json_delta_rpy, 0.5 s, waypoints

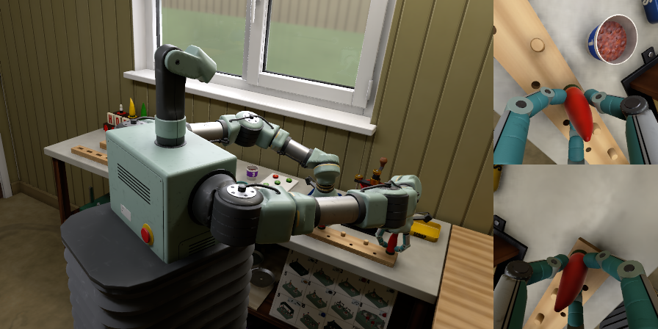R 707 -240 55, 24 8 -97, -92 -30 -26, 23, tips 0 -18 146, 18 9 146, -17 10 146. L 631 -12 56, 26 9 -96, 91 30 27, 23, tips 0 20 146, 18 -11 146, -16 -8 146. Base. Camera -406 -722 809, 62 67 -42, 76 -65 7

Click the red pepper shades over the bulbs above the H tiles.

{"right": {"position": {"x": -34.9, "y": 40.5, "z": 92.1}, "rotation": {"roll": 0.5, "pitch": -2.8, "yaw": -5.0}, "grip": 0.05, "thumb": {"thumb_x": 0.0, "thumb_y": 22.3, "thumb_z": -12.8}, "index": {"index_x": -29.9, "index_y": -15.0, "index_z": -20.0}, "middle": {"middle_x": 29.3, "middle_y": -17.0, "middle_z": -20.4}}, "left": {"position": {"x": -0.4, "y": 57.2, "z": 91.8}, "rotation": {"roll": 0.3, "pitch": -4.2, "yaw": -5.6}, "grip": 0.06, "thumb": {"thumb_x": 0.0, "thumb_y": -15.4, "thumb_z": -7.2}, "index": {"index_x": -21.0, "index_y": 13.8, "index_z": -12.0}, "middle": {"middle_x": 20.3, "middle_y": 10.0, "middle_z": -11.1}}, "base": {"forward": 0.0, "left": -0.1, "turn_left": 0.0}}
